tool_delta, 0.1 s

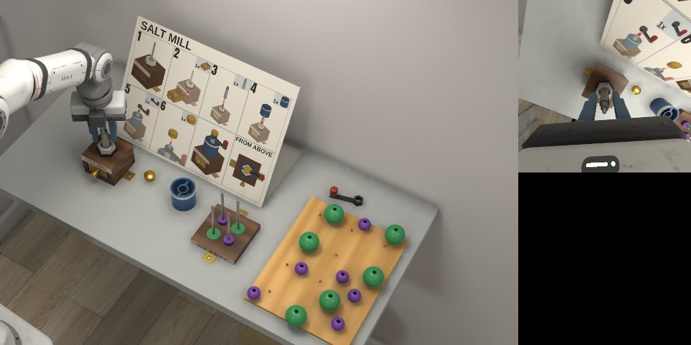R -310 1452 1215, 0 100 0, 100 0 3, 29. Base. Camera 1563, 2 79 61, 100 -2 0

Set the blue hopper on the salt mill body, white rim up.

R500500497 B500500500
